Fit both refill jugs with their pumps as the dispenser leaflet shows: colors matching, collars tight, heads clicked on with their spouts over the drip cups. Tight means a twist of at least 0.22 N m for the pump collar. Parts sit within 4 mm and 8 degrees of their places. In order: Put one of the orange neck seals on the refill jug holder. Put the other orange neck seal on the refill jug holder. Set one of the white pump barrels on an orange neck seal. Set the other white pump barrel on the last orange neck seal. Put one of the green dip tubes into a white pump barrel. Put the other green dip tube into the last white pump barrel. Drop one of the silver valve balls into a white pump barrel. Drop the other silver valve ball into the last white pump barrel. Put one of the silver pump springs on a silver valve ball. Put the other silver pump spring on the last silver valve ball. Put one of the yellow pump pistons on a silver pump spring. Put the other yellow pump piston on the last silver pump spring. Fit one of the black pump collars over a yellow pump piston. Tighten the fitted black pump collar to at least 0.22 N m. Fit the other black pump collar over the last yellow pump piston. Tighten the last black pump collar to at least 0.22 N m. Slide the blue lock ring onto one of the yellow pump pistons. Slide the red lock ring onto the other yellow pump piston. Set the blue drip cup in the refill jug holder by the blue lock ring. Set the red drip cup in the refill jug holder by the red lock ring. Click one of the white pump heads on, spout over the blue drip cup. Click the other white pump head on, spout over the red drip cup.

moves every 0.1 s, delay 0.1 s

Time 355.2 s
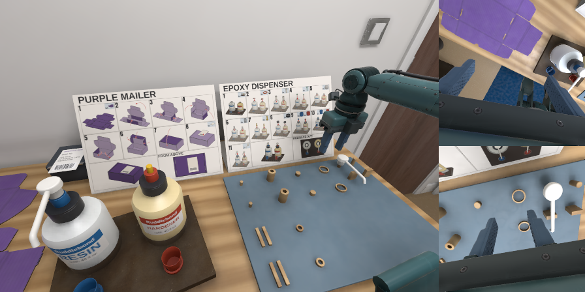C537 R590597375500600501597500524047e612536302 L365519284500600500588500547110e384493217 E481536

R537513516e493501508
R530511513e493504508
R521507510e494505507
R511504505e496501505
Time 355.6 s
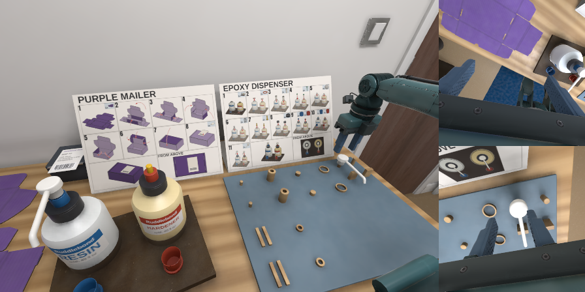C537 R606602381500600501597499524047e608537306 L365519284500600500588500547110e384493217 E481536

R503501502e499499500
hold
hold
R500511499500501500500
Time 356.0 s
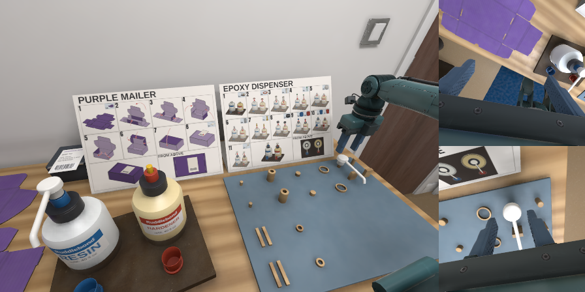C537 R607603382501600502597499524047e608537306 L365520284500600500588500547110e384493217 E481536

R500521497500502500500
R501523498
R500518499500501500500
R499511500
